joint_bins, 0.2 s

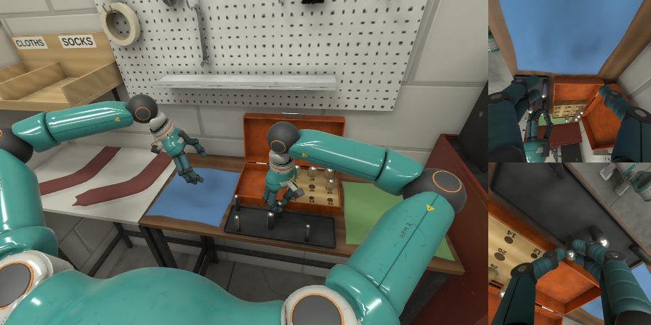R joints 116 72 -62 119 -81 96 125, 465 -158 64, 9 1 -100, -65 76 -5, 7, tips 0 -14 145, 12 12 146, -12 10 146. L joints 140 76 -89 107 -64 64 63, 531 92 132, 18 -42 -89, 98 8 16, 90, tips 0 54 146, 12 -53 147, -12 -53 147. Torso joints 317. Base. Camera -34 -179 596, 77 18 -61, 17 -98 -7

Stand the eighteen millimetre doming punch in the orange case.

135 127 132 118 135 136 122 0 128 128 128 128 128 128 128 128 128 128 128 128 128 128 128 128 182 128 128 128 128 128 128 128 128 128 128 128 128 128
